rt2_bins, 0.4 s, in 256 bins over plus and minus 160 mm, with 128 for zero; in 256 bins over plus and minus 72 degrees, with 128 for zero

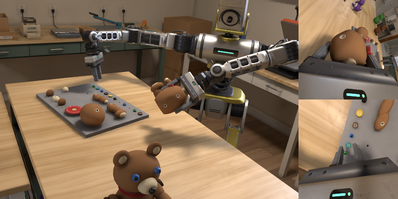R 259 -600 81, 0 22 -98, 100 -1 0, 30. L 529 -168 154, 44 -73 -52, -56 -67 48, 98. Base. Camera 1607 17 625, -89 -22 -40, -28 96 8

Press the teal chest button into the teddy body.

0 126 126 119 128 128 126 186 128 128 128 128 128 128 51 128 128 128
